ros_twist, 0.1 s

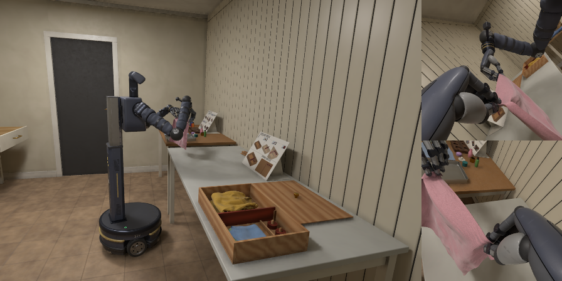R 451 -188 326, -10 27 -96, 84 54 7, 0, tips 15 42 124, 22 50 126, 2 48 126, -12 47 122, -28 49 109. L 438 42 326, 12 -71 -70, 11 71 -70, 0, tips 13 -44 124, 22 -50 126, 2 -50 127, -13 -47 122, -28 -49 109. Base. Camera -378 -2128 605, 47 86 -21, 88 -47 4

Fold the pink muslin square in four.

right_twist: {linear: {x: -0.012, y: 0.002, z: -0.024}, angular: {x: 0.00, y: 0.00, z: 0.00}}
right_gripper: {position: 0.000}
right_thumb: {thumb_x: 0.000, thumb_y: 0.000, thumb_z: 0.000}
right_index: {index_x: 0.000, index_y: 0.000, index_z: 0.000}
right_middle: {middle_x: 0.000, middle_y: 0.000, middle_z: 0.000}
right_ring: {ring_x: 0.000, ring_y: 0.000, ring_z: 0.000}
right_little: {little_x: 0.000, little_y: 0.000, little_z: 0.000}
left_twist: {linear: {x: -0.009, y: -0.005, z: -0.024}, angular: {x: -0.16, y: -0.06, z: -0.37}}
left_gripper: {position: 0.000}
left_thumb: {thumb_x: 0.000, thumb_y: 0.000, thumb_z: 0.000}
left_index: {index_x: 0.000, index_y: 0.000, index_z: 0.000}
left_middle: {middle_x: 0.000, middle_y: 0.000, middle_z: 0.000}
left_ring: {ring_x: 0.000, ring_y: 0.000, ring_z: 0.000}
left_little: {little_x: 0.000, little_y: 0.000, little_z: 0.000}
cmd_vel: {linear: {x: 0.000, y: 0.000}, angular: {z: 0.00}}
